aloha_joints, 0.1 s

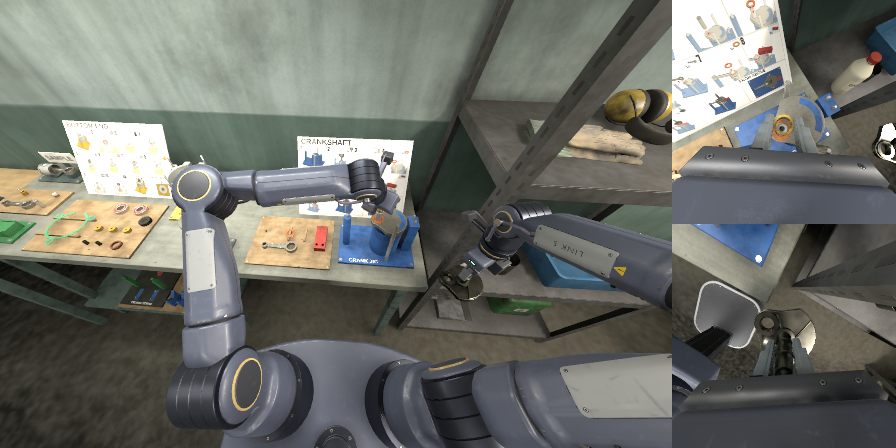R joints 71 13 63 117 143 -59 -22, 352 -334 442, 0 0 -100, 54 -84 0, 23. L joints 4 60 71 94 89 -67 52, 521 -101 517, 50 -32 -80, -55 -83 0, 28. Torso joints 554. Base. Head 4 51. Camera 49 3 997, 63 5 -78, 7 -100 0
[0.076, 1.047, 1.234, 1.637, 1.547, -1.166, 0.905, 0.26, 1.240, 0.220, 1.092, 2.042, 2.495, -1.030, -0.388, 0.21, 0.554, 0.000, 0.000, 0.000, 0.070, 0.889]

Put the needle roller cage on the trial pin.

[0.081, 1.052, 1.229, 1.646, 1.540, -1.156, 0.914, 0.19, 1.242, 0.212, 1.097, 2.039, 2.502, -1.036, -0.393, 0.00, 0.554, 0.000, 0.000, 0.000, 0.070, 0.889]
